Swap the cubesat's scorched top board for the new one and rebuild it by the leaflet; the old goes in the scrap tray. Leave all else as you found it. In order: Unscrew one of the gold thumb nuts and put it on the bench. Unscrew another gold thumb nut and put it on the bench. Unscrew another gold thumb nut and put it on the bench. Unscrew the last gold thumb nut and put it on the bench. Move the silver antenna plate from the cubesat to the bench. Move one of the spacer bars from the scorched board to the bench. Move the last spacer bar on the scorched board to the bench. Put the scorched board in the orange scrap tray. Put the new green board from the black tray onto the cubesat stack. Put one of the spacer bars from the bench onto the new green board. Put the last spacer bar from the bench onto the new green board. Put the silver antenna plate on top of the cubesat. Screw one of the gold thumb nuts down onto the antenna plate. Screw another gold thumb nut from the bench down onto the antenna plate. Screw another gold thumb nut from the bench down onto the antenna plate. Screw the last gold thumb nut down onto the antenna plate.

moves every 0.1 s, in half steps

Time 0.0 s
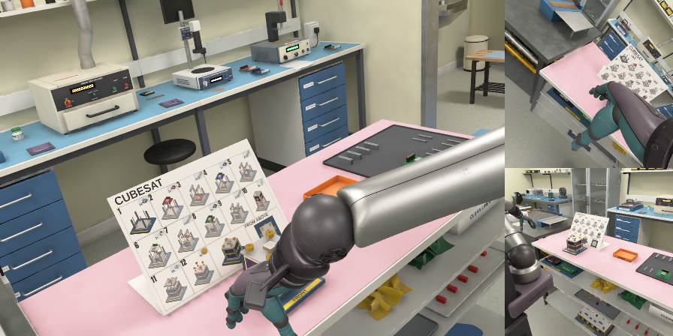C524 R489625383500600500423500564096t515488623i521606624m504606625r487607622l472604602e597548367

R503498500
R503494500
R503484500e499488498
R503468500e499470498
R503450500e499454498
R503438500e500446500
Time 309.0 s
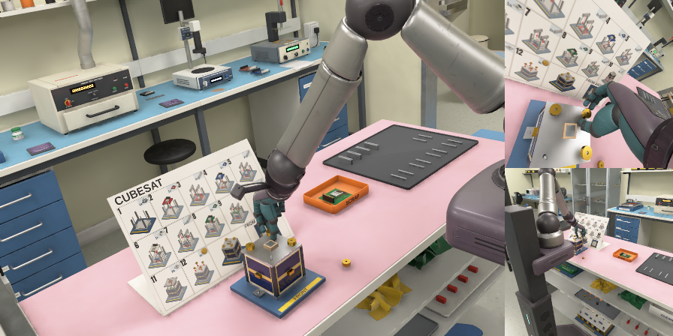C524 R491648491500600500457500590027t515526624i524568625m507568625r490540566l478539559e548523441

R507500500500448500500
R506500498499454498500e472552386
R506498498499452498500e468574377
R502496499498440501500t499500500
R500496500500418503500
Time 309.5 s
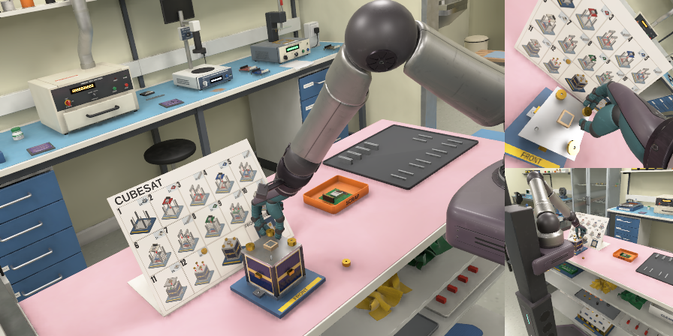C524 R492649491502600499425502567027t516526624i524568626m507568625r490540566l479539560e544533421

R498494504501390504500
R501496504501368504500e460544567
R502496503500356503500i500498499
R504498502498352501500i500499500e466542608
R504498502498352501500
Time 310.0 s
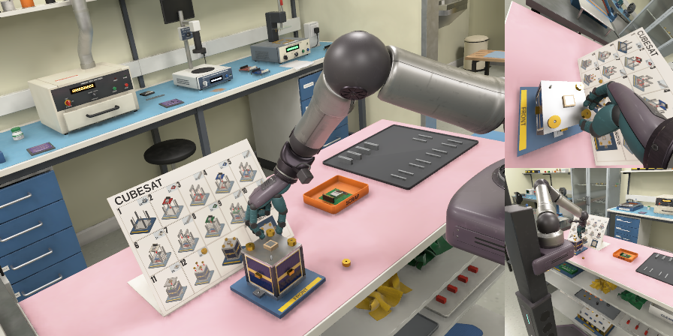C524 R492648491501600501402501479026t515526624i524568625m507568625r490540566l479539560e536543432

R504498502496352501500e474558599
R504498502496354501500
R504498502497354500500
R502498503497354500500
R502498503497352500500
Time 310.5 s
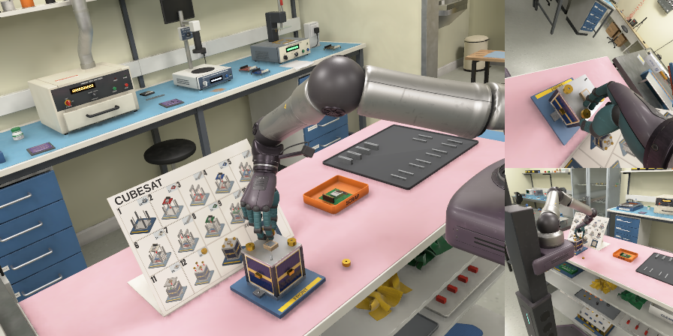C524 R492648491500600501473501404026t515526624i524567626m507568625r490540566l479539560e531556450

R502498503499352498500
R501498502500354500500
R502498499500354500500
R500498497500354500500
R500498497500354500500
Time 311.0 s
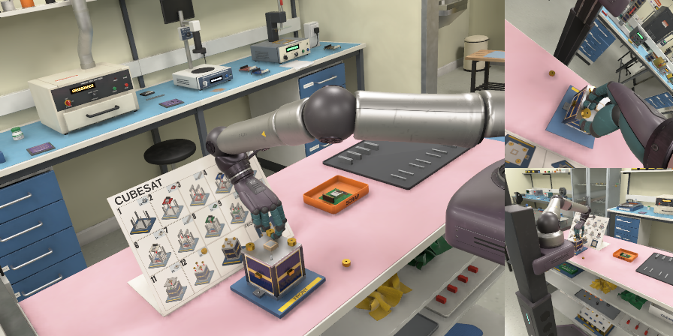C524 R492648492500600500574501432026t515526624i524567626m507568625r490540566l479539560e529568449

R500498497500354500500e493522400
R500498497500354500500
R500498497502354499500e514502355
R503498498502352499500
R504496499502382499500e530496370
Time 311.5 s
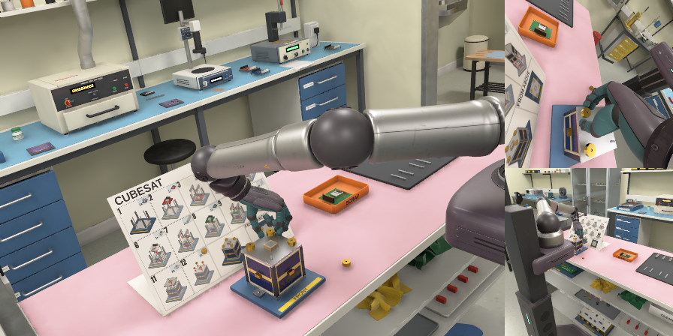C524 R491648491500600499594501533026t515526624i524567626m507568625r490540566l479539560e530569424

R504494499503428500500
hold
hold
hold
hold
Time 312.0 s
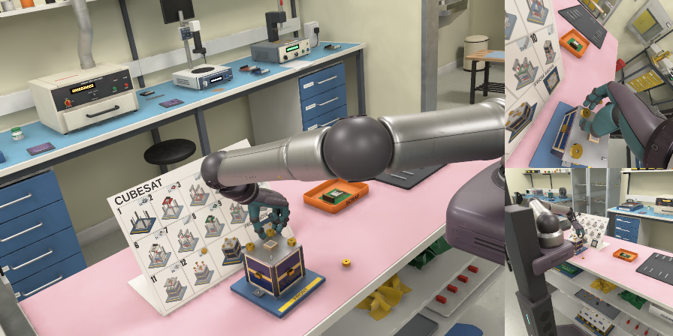C524 R492648491500600500579500561026t515526624i524567626m507568625r490540566l479539560e532569413

R503498500500502500500t500505500i500494500m500496500
hold
R503500500500502500500t500505500i500494500m500496500
R502500499500502500500t500504500i500494500m500496500
R502498499500504500500t500504500i500499500m500496501
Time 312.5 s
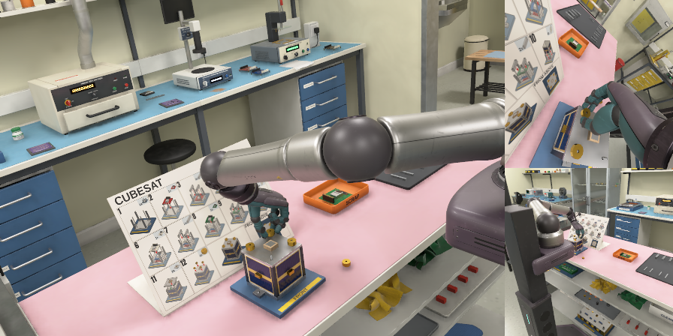C524 R492648491500600500580500560016t515531625i524562626m507562625r490540566l479539560e532569414

R502498499500508500500t500499500m500496500
R503498500500516500500t500501500i499497499m499500500
R503500500500528500500t501510497i499491498m499496498r500500499l500501499
R503498500500550500500t502518494i498488496m499493496r500500497l501500497
R503498500500576500500t502518494i498488496m500492496
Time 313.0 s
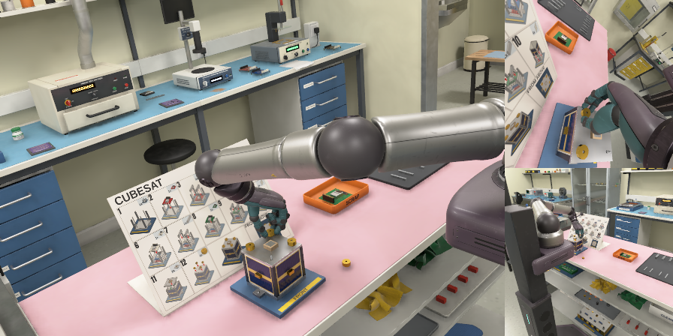C524 R492648491500600500591500542012t514533624i524561626m506561625r490540564l479539558e531571418

R503500500500604503500r500500497l501500497
R503498500498624501500i498488496r500500497l501500497
R504498502498636501500t504519494i498487496m500492497r500500497
R504498502498642501500t504521492i497486495m499491496r500500497l500500498
R504498502498644501500t505524491i496485495m499490496r500500497l500500498e508470601
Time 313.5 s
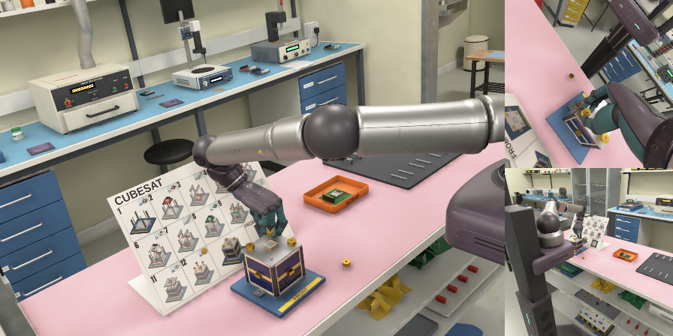C524 R492648492500600501587501451011t513534624i525560626m506560624r490540560l479539554e528573442

R506498501498644501500l500500498
R504498499498644501500r500501498l500501498
R504498499498644501500i497485494
R504498499498644501500
R504498499498644501500r499501499l500501499
